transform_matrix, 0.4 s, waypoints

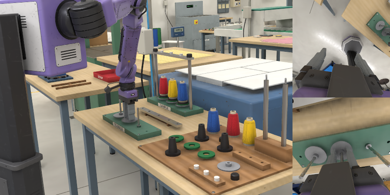R 459 -55 40, 0 0 -100, -42 -91 0, 33. L 360 330 364, 0 0 -100, 0 -100 0, 94. Base. Camera -784 -1088 534, 77 58 -25, 59 -81 -6
right matrix: 0.906 -0.424 -0.003 0.459 -0.424 -0.906 0.000 -0.055 -0.003 0.001 -1.000 0.040; gripper: 0.033
left matrix: 1.000 0.000 0.001 0.360 0.000 -1.000 0.000 0.330 0.001 0.000 -1.000 0.364; gripper: 0.094
base: 0.000 0.000 0.000

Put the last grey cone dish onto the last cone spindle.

right matrix: 0.905 -0.425 -0.003 0.458 -0.425 -0.905 0.000 -0.060 -0.003 0.001 -1.000 0.113
